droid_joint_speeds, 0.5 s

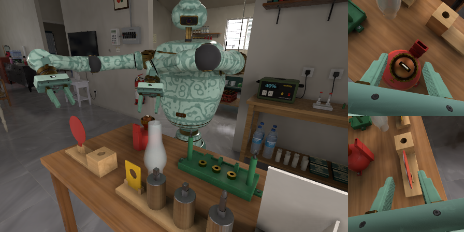R joints 90 54 -72 68 -85 93 -96, 605 -297 1005, 14 70 -70, 98 -20 0, 42. L joints 107 -6 -99 110 114 -132 0, 418 -50 960, 58 18 -79, 29 -96 0, 62. Torso joints 270. Base. Camera 1016 337 1196, -86 -38 -35, -41 91 2

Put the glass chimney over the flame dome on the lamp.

[0.00, 0.00, 0.00, 0.00, 0.00, 0.00, 0.00, 0.62, -0.25, 0.69, 0.43, 0.41, -0.39, -0.07, -0.86, 0.35, -0.001, 0.000, 0.000, 0.000]
